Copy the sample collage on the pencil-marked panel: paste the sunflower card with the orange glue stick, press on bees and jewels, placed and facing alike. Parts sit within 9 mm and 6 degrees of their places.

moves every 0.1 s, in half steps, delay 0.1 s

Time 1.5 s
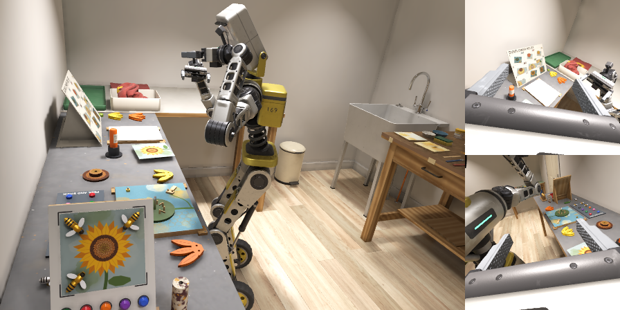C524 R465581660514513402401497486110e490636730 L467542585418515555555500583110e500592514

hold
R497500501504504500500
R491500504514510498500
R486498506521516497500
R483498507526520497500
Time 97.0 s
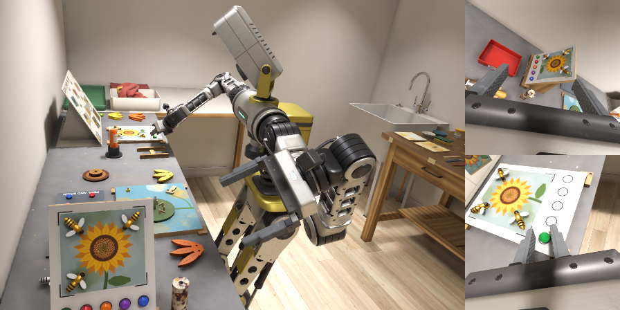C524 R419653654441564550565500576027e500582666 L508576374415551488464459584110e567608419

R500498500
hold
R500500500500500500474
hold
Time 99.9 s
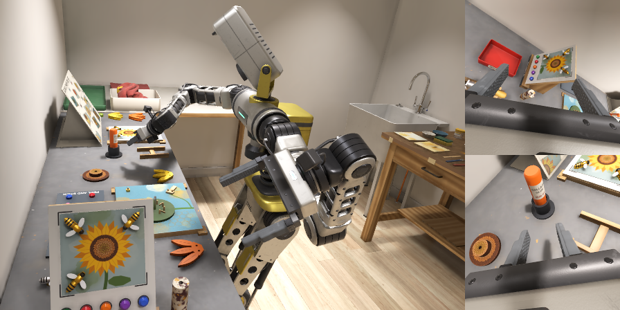C524 R410640584431564534544500590046e460594638 L508576374415551488464459584110e567608419

R486506394500488500500
R487508392500488500500
R487510392498488500500
R487512392498488500500
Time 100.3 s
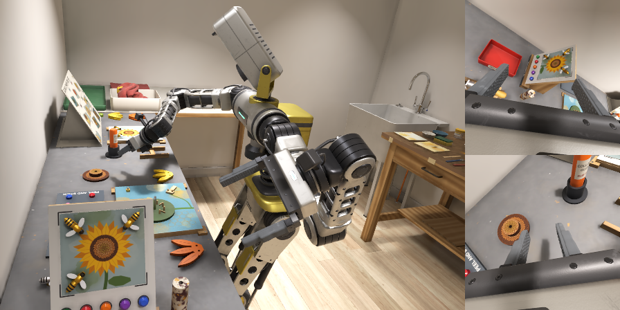C524 R407641561429564528536500593046e450596619 L508576374415551488464459584110e567608419

R485514393500488500500
R487514392500488500500
R488516394500488500500
R488518394498488500500
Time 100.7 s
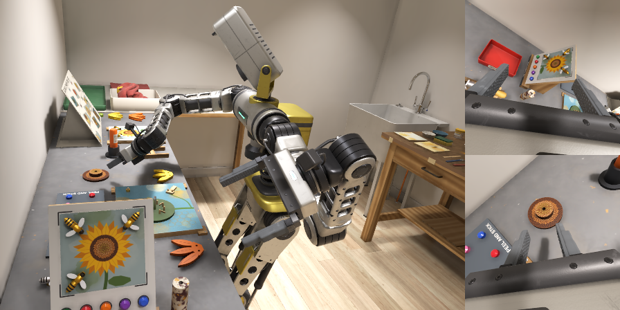C524 R404644537427564522528500596046e446599599 L508576374415551488464459584110e567608419

R488520394498488500500
R488520396500490500500
R489518408500490500500
R491514426498492500500
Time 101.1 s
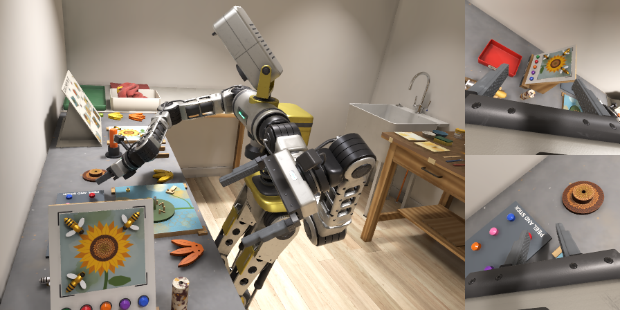C524 R401648515425565516521500598046e448602579 L508576374415551488464459584110e567608419

R494508458498494500500
hold
hold
hold
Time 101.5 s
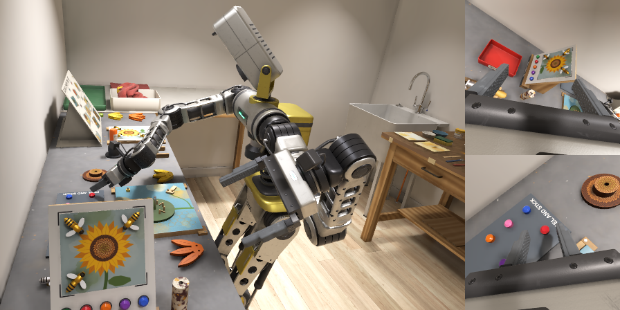C524 R400650507425565513517500598046e451602570 L508576374415551488464459584110e567608419

R482520504500500500490
R466538506
R468542505
R481534505500500502500
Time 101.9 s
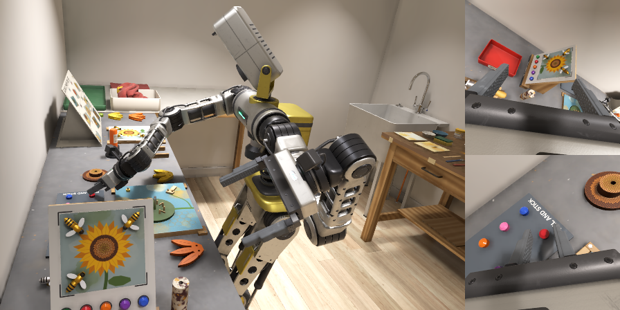C524 R396655508425565513517500598036e452604570 L508576374415551488464459584110e567608419

R492520502
R498506500
hold
R500500500500500500464
hold
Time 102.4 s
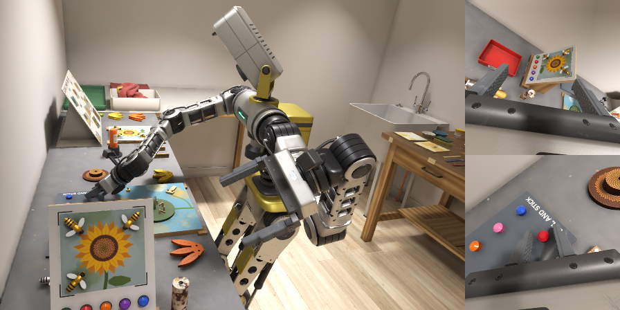C524 R394658508424564513517500598036e453606569 L508576374415551488464459584110e567608419

hold
hold
hold
hold
R500468508
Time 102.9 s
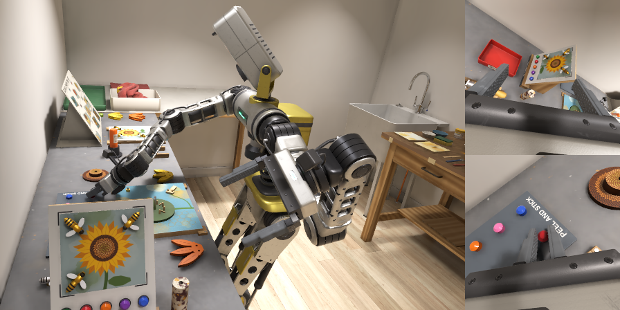C524 R394658508424564513517500598019e453606569 L508576374415551488464459584110e567608419

R503440520500504500500
R506436554500512498500e475462551
R510452586500516498500
R510468606500520500500
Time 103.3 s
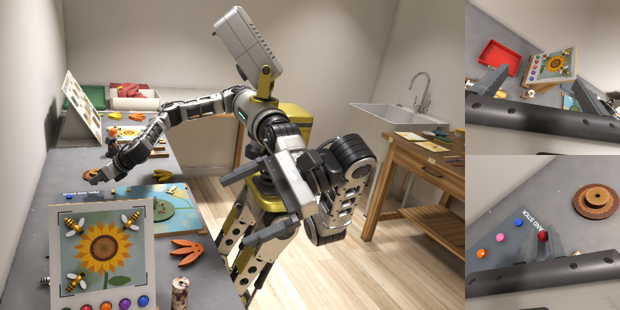C524 R395647516425564517522500597019e449601575 L508576374415551488464459584110e567608419

R514478612502522500500
R514482614502524500500
R514484614500524500500
R514486614500524500500
